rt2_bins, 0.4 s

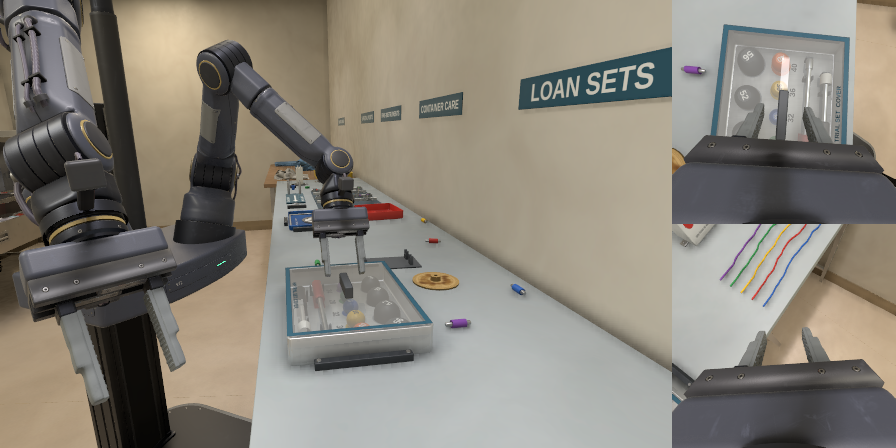R 533 -469 172, 57 -23 -79, -38 -93 0, 51. L 532 0 100, 28 -46 -84, -86 -51 0, 56. Base. Camera 807 -670 366, -39 89 -24, 92 39 -3

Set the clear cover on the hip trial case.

0 128 128 128 128 128 128 137 91 143 178 128 128 128 126 128 128 128
